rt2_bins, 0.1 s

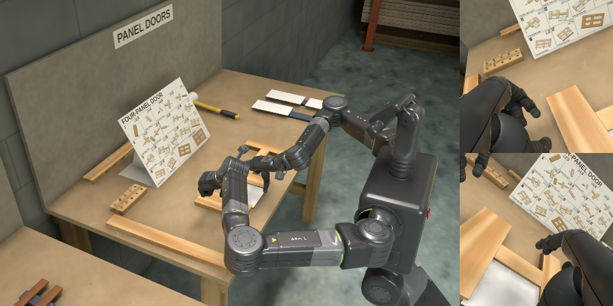R 499 -86 76, 31 0 -95, 95 1 31, 96, tips 15 -12 123, 23 106 124, 7 106 126, -10 40 66, -21 39 59. L 563 74 118, 1 -31 -95, -100 -2 0, 17, tips 15 -24 124, 15 -69 125, 6 -43 74, -10 -41 66, -22 -39 59. Base. Camera -14 1115 1100, 37 -74 -57, -89 -46 1

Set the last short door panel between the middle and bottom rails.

0 128 128 129 128 128 128 0 128 128 128 128 128 128 128 128 128 128 128 128 128 128 128 128 128 129 128 128 128 211 128 128 128 128 128 128 128 128 128 128 128 128 128 128 128 128 128 128
